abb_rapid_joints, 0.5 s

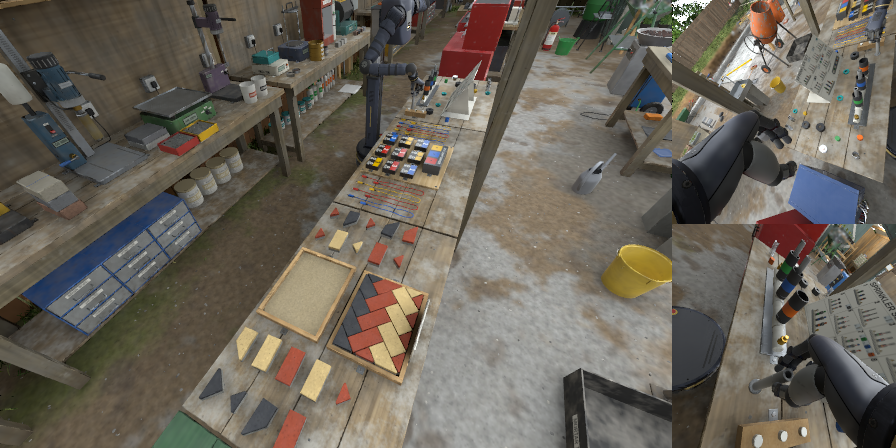R joints -30 34 17 120 70 -77 -63, 293 -301 115, -1 0 -100, 42 91 0, 13, tips 15 30 125, 24 58 126, 6 57 125, -10 40 66, -21 39 60. L joints 18 80 30 97 108 -108 -29, 372 479 542, 0 1 -100, -70 71 0, 27, tips 14 -26 124, 24 -68 126, 6 -67 125, -10 -40 66, -21 -39 60. Torso joints 847. Base. Camera 699 -2432 959, -33 61 -72, 91 42 -5
T_ROB_R: MoveAbsJ [-29.6,34.0,16.8,120.3,70.4,-76.8,-63.4], vmax, fine, tool0;
T_ROB_R: g_MoveTo 13.0;
T_ROB_R: Set_thumb [15.1,29.8,124.6];
T_ROB_R: Set_index [23.6,58.3,125.5];
T_ROB_R: Set_middle [6.0,57.4,125.4];
T_ROB_R: Set_ring [-10.0,40.0,66.3];
T_ROB_R: Set_little [-21.5,39.3,59.9];
T_ROB_L: MoveAbsJ [17.6,80.0,30.2,96.8,108.4,-107.8,-28.7], vmax, fine, tool0;
T_ROB_L: g_MoveTo 26.8;
T_ROB_L: Set_thumb [14.5,-25.7,124.4];
T_ROB_L: Set_index [23.7,-67.7,125.7];
T_ROB_L: Set_middle [5.8,-67.3,124.8];
T_ROB_L: Set_ring [-9.6,-40.5,65.9];
T_ROB_L: Set_little [-21.3,-39.3,59.8];
Set_torso [846.7];
Set_base [0.0,0.0,0.0];

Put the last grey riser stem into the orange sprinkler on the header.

T_ROB_R: MoveAbsJ [-29.3,35.4,17.8,123.2,71.6,-78.7,-60.7], vmax, fine, tool0;
T_ROB_R: g_MoveTo 0.0;
T_ROB_R: Set_thumb [16.0,40.4,121.7];
T_ROB_R: Set_index [22.8,53.0,124.1];
T_ROB_R: Set_middle [6.0,55.3,123.9];
T_ROB_R: Set_ring [-9.9,40.0,61.1];
T_ROB_R: Set_little [-20.7,40.0,55.0];
T_ROB_L: g_MoveTo 27.3;
T_ROB_L: Set_thumb [14.5,-25.8,124.4];
T_ROB_L: Set_index [23.8,-67.6,125.7];
T_ROB_L: Set_ring [-9.6,-40.5,65.3];
T_ROB_L: Set_little [-21.1,-39.3,59.8];
